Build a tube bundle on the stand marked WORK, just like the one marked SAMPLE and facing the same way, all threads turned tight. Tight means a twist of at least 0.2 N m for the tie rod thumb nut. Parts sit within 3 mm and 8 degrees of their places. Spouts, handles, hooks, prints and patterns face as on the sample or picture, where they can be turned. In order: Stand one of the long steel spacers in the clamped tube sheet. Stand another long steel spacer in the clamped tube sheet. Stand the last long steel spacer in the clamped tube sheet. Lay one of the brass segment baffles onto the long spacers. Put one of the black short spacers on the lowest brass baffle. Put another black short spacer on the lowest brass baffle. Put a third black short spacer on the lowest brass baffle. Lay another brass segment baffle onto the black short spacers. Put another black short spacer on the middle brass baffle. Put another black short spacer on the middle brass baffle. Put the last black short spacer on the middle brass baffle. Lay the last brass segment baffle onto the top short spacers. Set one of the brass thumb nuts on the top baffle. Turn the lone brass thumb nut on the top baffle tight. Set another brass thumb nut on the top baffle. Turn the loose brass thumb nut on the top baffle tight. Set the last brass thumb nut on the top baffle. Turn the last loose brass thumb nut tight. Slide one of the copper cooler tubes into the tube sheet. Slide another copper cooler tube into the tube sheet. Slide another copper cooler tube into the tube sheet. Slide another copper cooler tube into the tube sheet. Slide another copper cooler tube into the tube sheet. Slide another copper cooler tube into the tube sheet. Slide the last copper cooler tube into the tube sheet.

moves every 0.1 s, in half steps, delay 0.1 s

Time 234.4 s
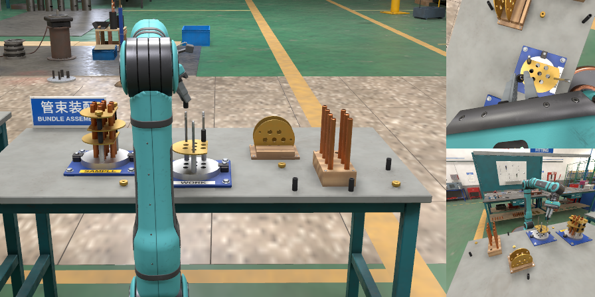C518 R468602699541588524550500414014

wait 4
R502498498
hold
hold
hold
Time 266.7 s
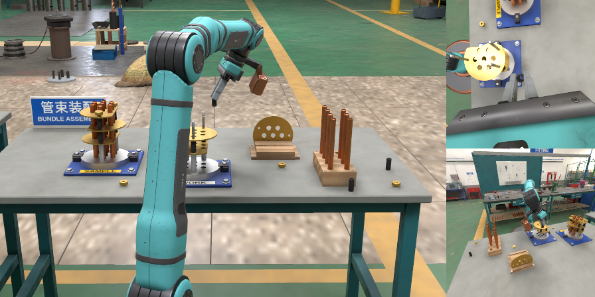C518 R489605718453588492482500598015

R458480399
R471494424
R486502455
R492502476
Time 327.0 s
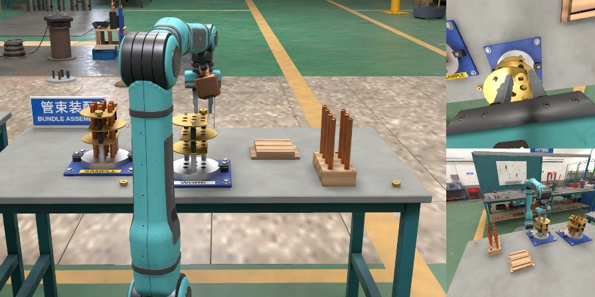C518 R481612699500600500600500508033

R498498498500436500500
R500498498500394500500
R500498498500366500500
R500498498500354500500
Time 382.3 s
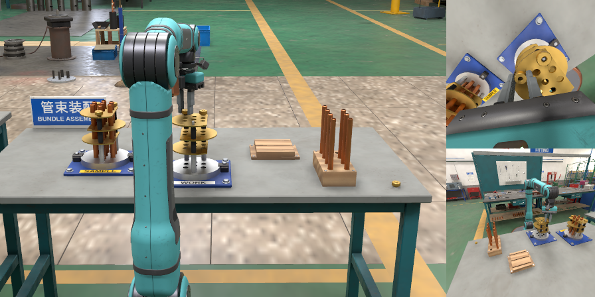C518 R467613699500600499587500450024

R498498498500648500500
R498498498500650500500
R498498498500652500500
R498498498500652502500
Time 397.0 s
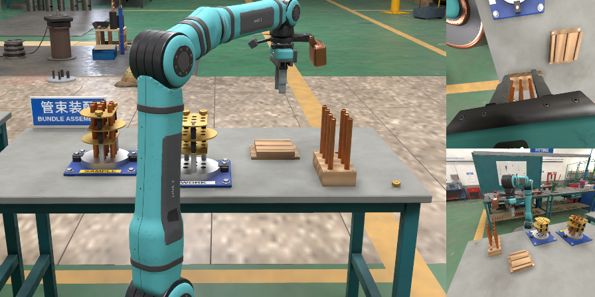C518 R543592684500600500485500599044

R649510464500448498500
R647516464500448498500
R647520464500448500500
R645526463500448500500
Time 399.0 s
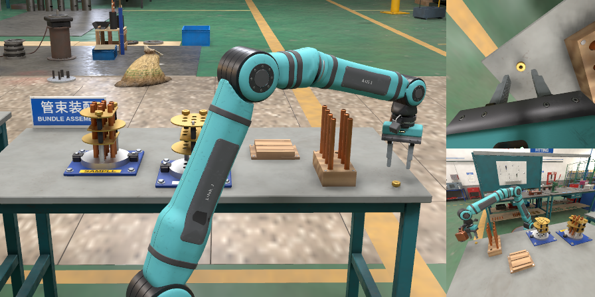C518 R628646662499600500406499533044

hold
hold
hold
hold
R498512500
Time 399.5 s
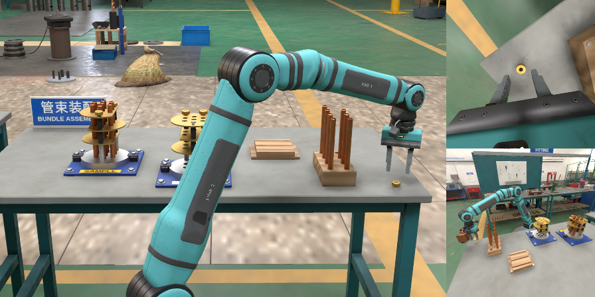C518 R628648661499600500406499533044

R498530500
R498548500
R500556500
R498548498
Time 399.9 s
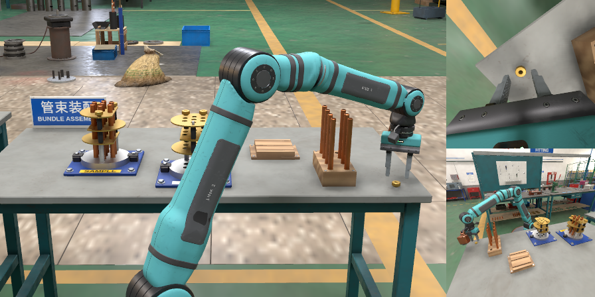C518 R627653662499600500406499533044

R498536498
hold
hold
hold
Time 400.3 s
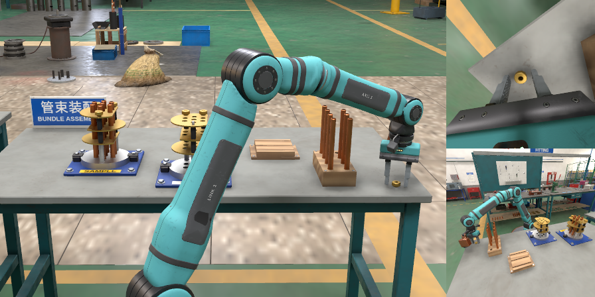C518 R627659662499600500406499533044

R500498498500500500460
R500498498500500500460
R500498498500500500460
R498498498500500498475
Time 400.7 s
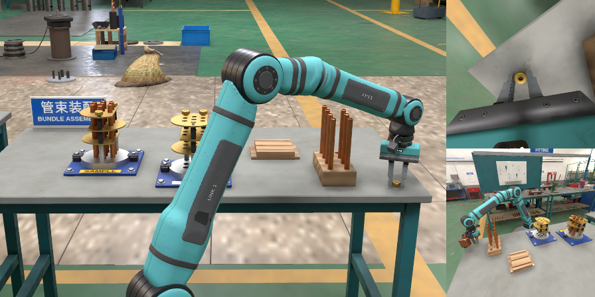C518 R627659662499600500406499533025

hold
hold
hold
hold
hold
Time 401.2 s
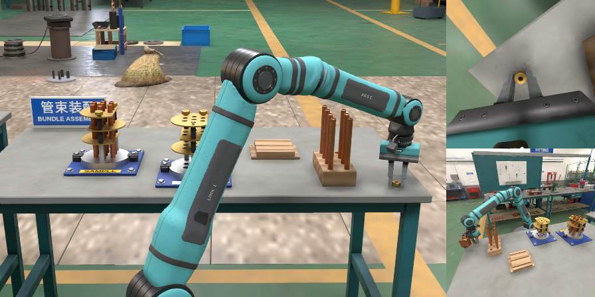C518 R627659662500600500406500533025

hold
R498478498
R494454497500498500500
R485418493500496500500
R472390487500490500500
R455374482500484500500
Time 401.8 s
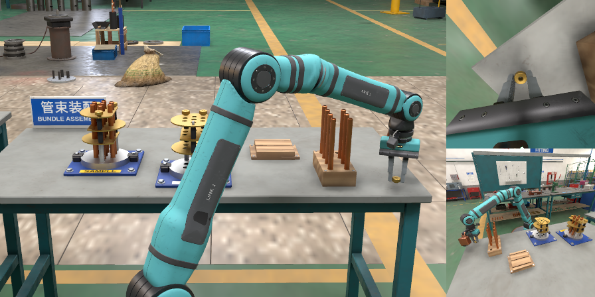C518 R627656662500600500405500532025

R439370479500478500500
R423376478500468502500
R411384478500462502500
R398394477500456500500
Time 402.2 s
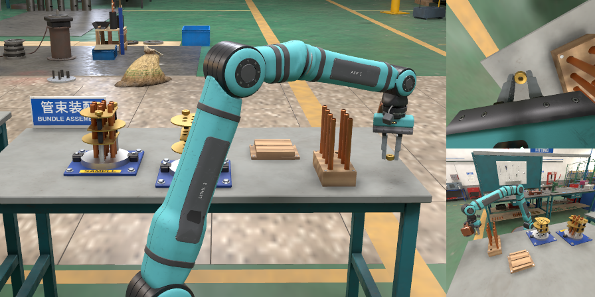C518 R618635659500600500402500521025

R390404478500454500500
R382414480500452500500
R375424485500450502500
R370434488500450502500
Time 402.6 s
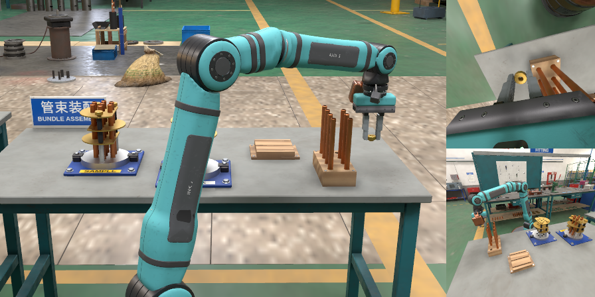C518 R604621656501600500400501500025

R365442492500450502500
R361450495500450502500
R358456498502450500500
R358464500502450500500
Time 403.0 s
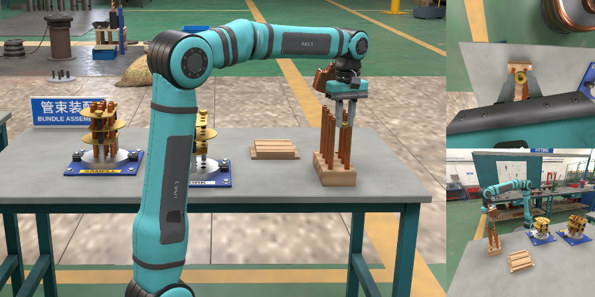C518 R581609655500600499405500469025

R355470504500450502500
R354478508500450502500
R354482510500450502500
R355486512502450502500
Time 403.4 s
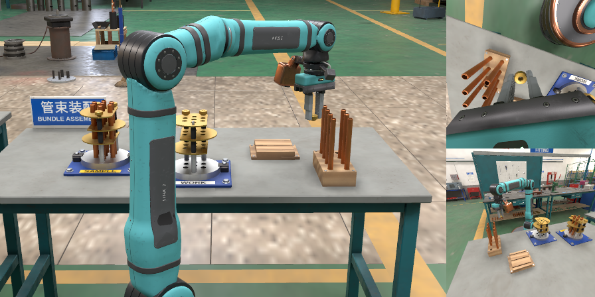C518 R561605655501600500415500447025

R355490514502450502500
R355496516500450502500
R354498520500450500500
R354500522500450500500
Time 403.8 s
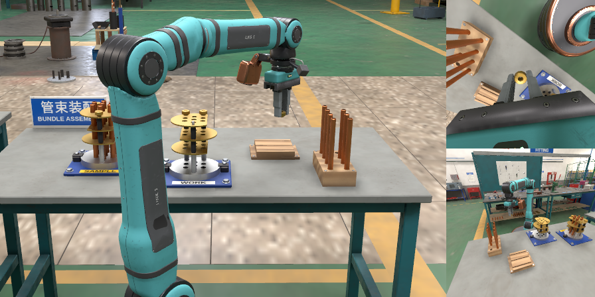C518 R536603658500600500436500424025

R353502524502450502500
R353504526502452502500
R355506526502454502500
R354508530500460502500
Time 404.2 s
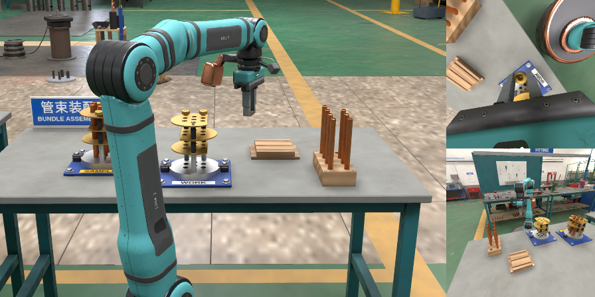C518 R516603662501600500456500410025

R354506532500464502500
R356506533500474502500
R364508532502480502500
R389512527
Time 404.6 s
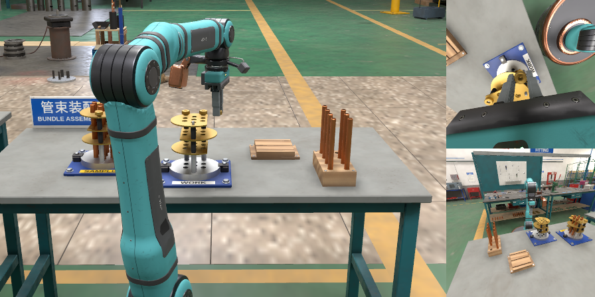C518 R493605667501600499477500403025

R419516522
R453512514500498502500
hold
hold
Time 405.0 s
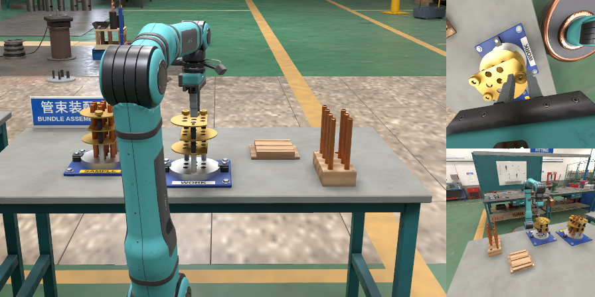C518 R475607671501600500483500401025

hold
R498498498
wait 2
R500504500
R500510500
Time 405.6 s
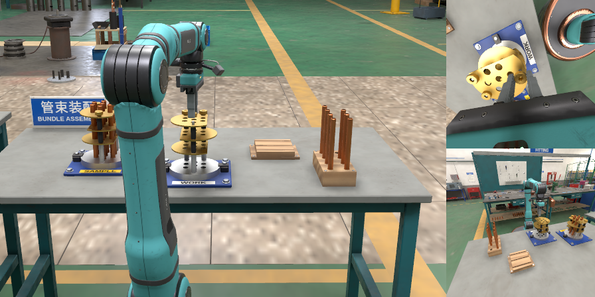C518 R474607672500600500483500401025

R500514500502500500500
R500516498502500502500
R500516498
R500516498502500502500
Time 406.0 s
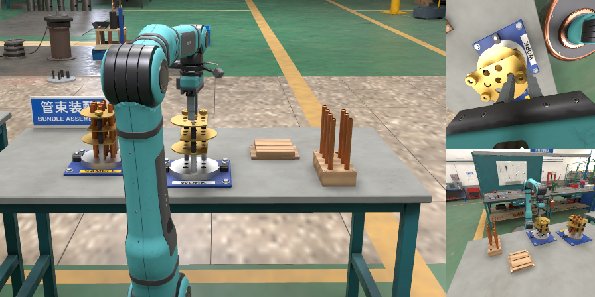C518 R474610672500600500483500401025

hold
hold
hold
hold
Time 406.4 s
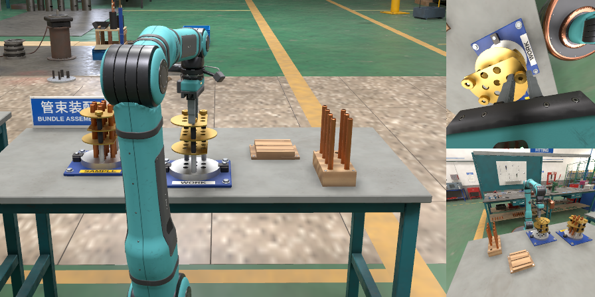C518 R474612672499600500483500401025

R500500500502544500500
R500500500502590500500
R500500500502626500500
R500500500502640500500
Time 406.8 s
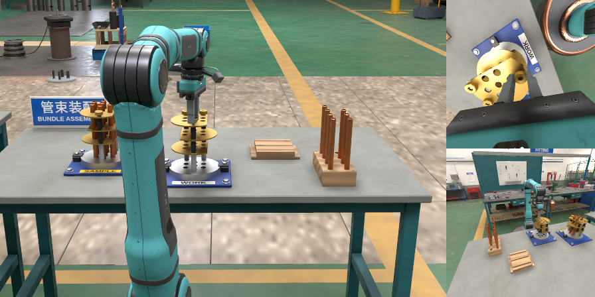C518 R474612672499600500466500406025

R500500500502646500500
R500500500500648500500
R500500500500650498500
R500500500500650498500
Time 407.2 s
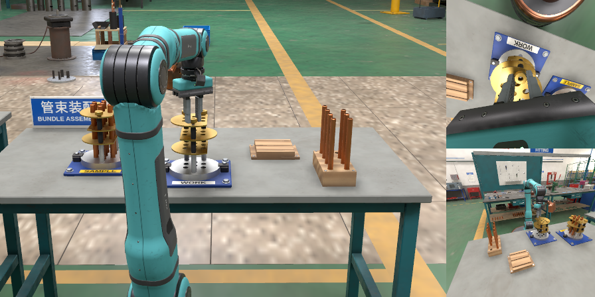C518 R474612672499600501410500457025

R500500500500648498500
R500500500500648498500
R500500500500648498500
R500500500500650498500
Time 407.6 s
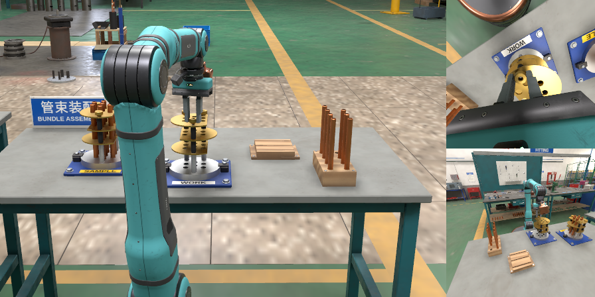C518 R474612672500600501407500536025

R500500498500650498500
R500500498500650498500
R500500498500648498500
R500500498500648500500
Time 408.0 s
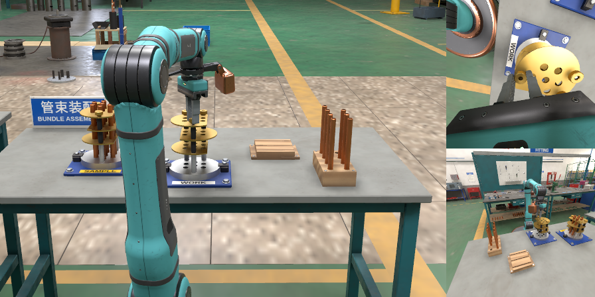C518 R474612672501600500462500592025

R500500498500648500500
R500500498500650500500
R500500498498650500500
R500500498498650500500
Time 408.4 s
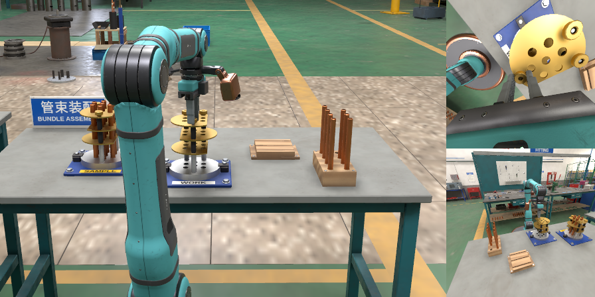C518 R474612672501600500541500591025

R500500500500648500500
R500500500500640500500
R500500500500604500500
hold
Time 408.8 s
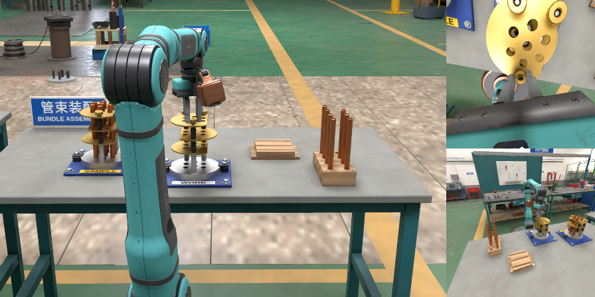C518 R474612672500600499594500534025

hold
R500500500500510500500
hold
hold
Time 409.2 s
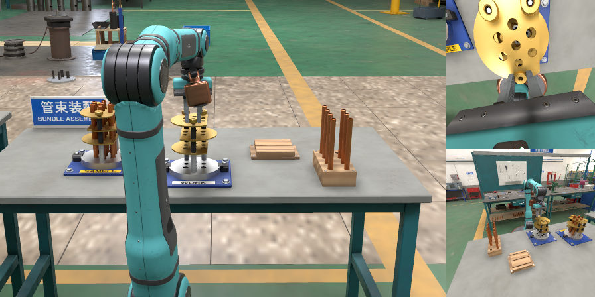C518 R474612672500600499600500509025

hold
R500498498
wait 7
R500498498500500500510
R500498498500500500508
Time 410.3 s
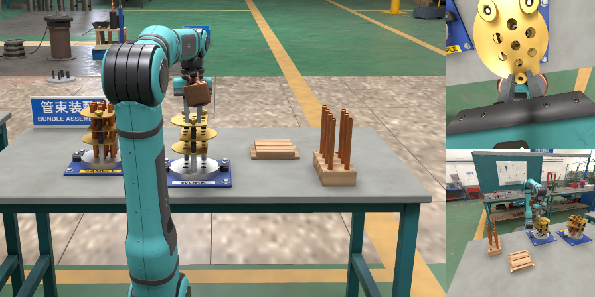C518 R474612672500600498600500508025

hold
hold
hold
R500498498500472500500
R500498498500430500500
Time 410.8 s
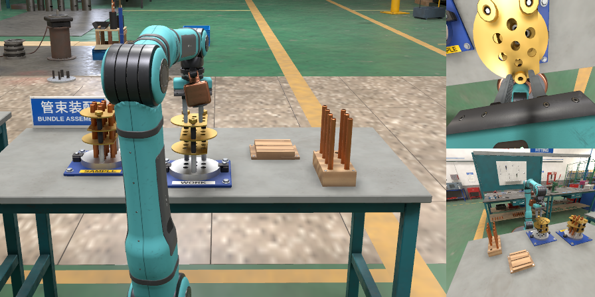C518 R474612672500600498600500508033

R500500500500390500500
R500500500500366500500
R500498498500354500500
R500498498500350500500
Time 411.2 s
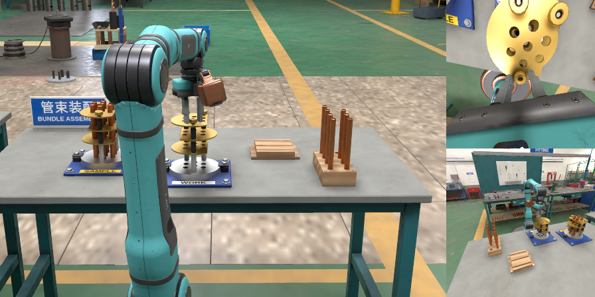C518 R474612672501600498589500545033

R500498498500350500500
R500498498500350500500
R500498498502348500500
R500496498502348500500
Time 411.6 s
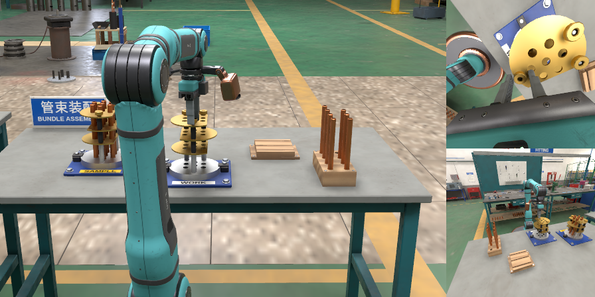C518 R474612672501600499519501598033

R500498498502348500500
R500498498500348500500
R498498498500350500500
R498498498500352500500
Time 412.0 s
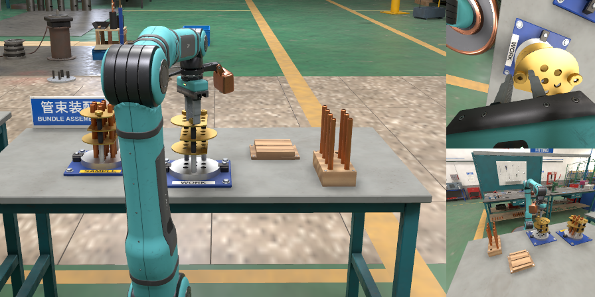C518 R474612672501600500440501580033

R498498498502354500500
R500498498502356500500
R500498498500356500500
R500498498500356500500
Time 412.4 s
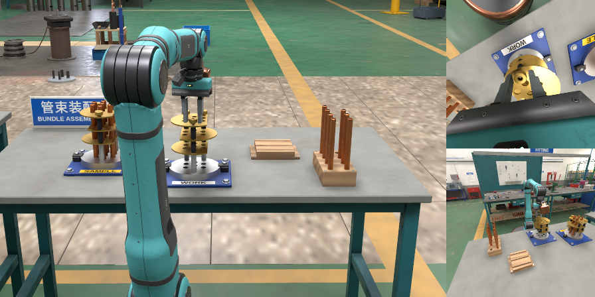C518 R474612672501600501401501511033

R500498498500354502500
R500496498500352502500
R498496498500350502500
R498498498500350500500
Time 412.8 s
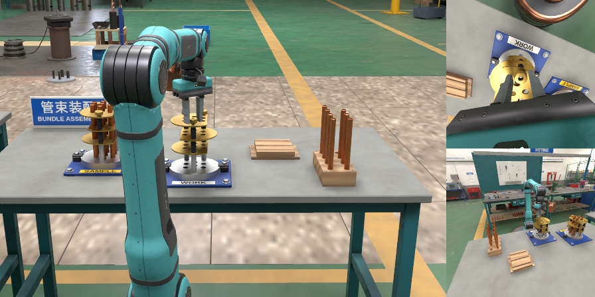C518 R474612672499600501423500437033

R498498498500350500500
R500498498500350500500
R500498498500348500500
R500498498500348500500
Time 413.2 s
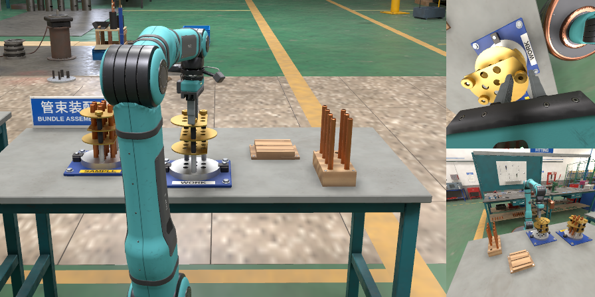C518 R474612672499600501494501400033

R500498498500348500500
R500498498500348500500
R500498498500362500500
R500498498500404500500
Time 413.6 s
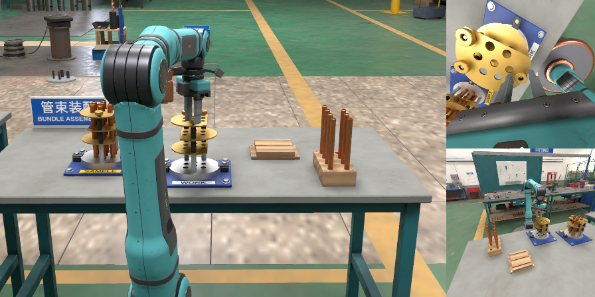C518 R474612672498600500570501429033

hold
hold
R500496498500494498467
hold
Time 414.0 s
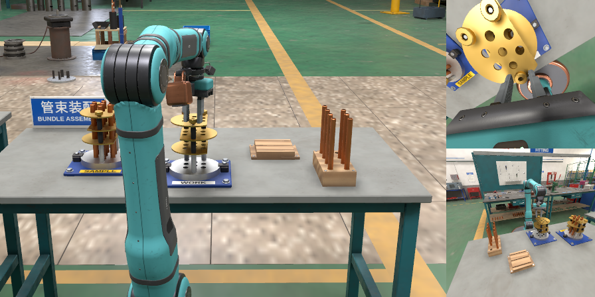C518 R474612672499600499593501462033

hold
R498498498500500500500
R498498498500514500500
R498498498500556500500
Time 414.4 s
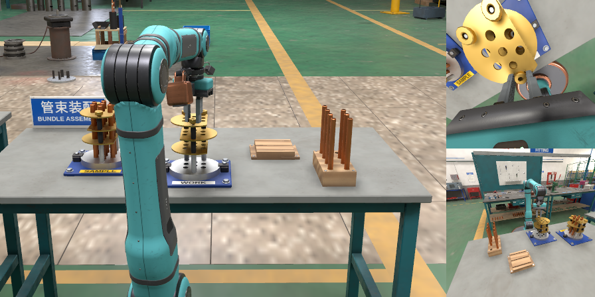C518 R474612672499600499593500464024

R498498498500598500500
R498498498500630500500
R498498498500644500500
R498498498500650500500
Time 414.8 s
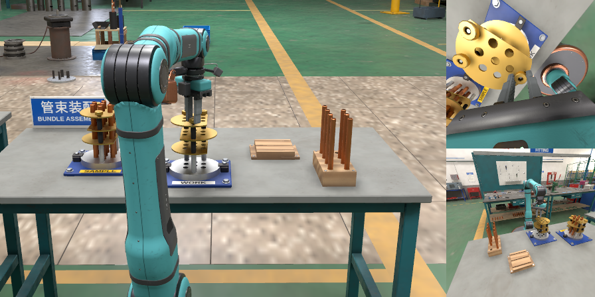C518 R474612672499600499564500423024

R498498500500652502500
R498498500500652502500
R498498500502652500500
R498498500502652500500
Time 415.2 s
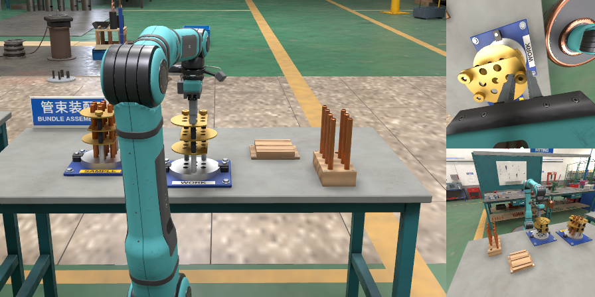C518 R474612672499600500497500400024

R498498500502654500500
R498498500502654500500
R500498502502654500500
R500498502502652500500
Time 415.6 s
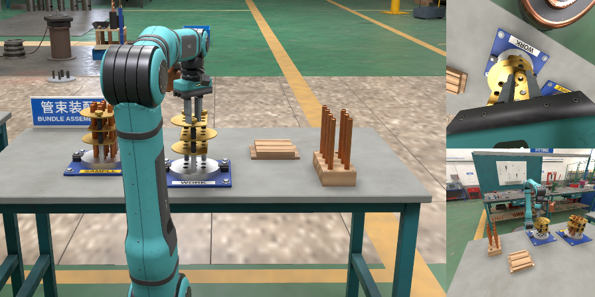C518 R474612672499600501424500435024

R500498502502652498500
R500498500500652498500
R500498498500652500500
R500498498500652500500
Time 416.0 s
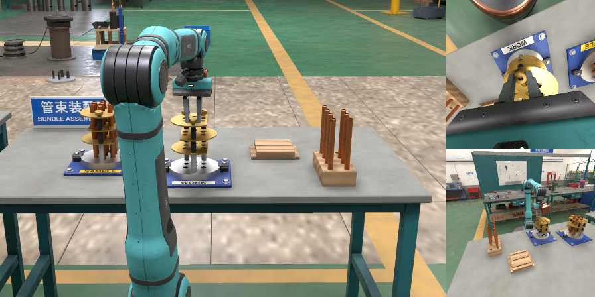C518 R474612672501600501401500513024

R500498498500652500500
R500498498500652500500
R500498498500652500500
R498498498500652500500
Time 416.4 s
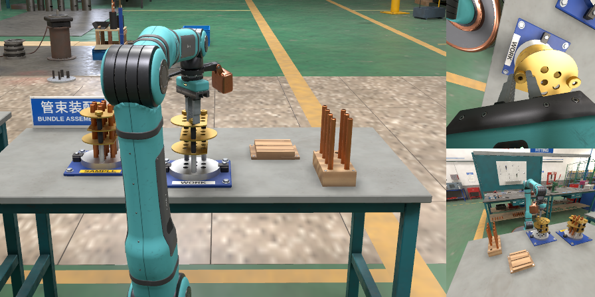C518 R474612672501600500452500587023

R498498498500652500500
R498498498500652500500
R498498500498652500500
R498498500498652500500
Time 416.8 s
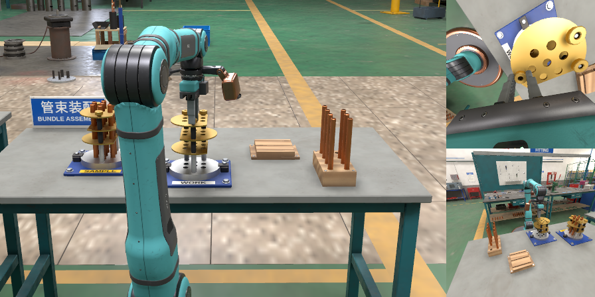C518 R474612672501600500532500595023

R498498500500652500500
R498498500500652500500
R498498500500638500500
R500498500500596500500
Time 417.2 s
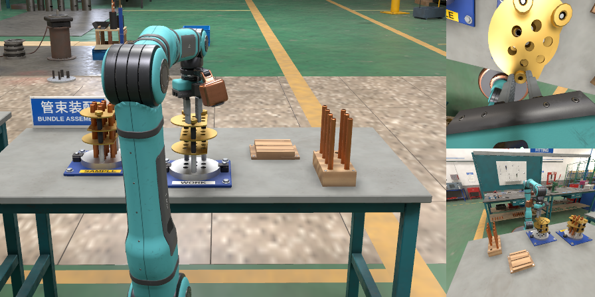C518 R474612671501600498592500540023

hold
R500498500
hold
hold
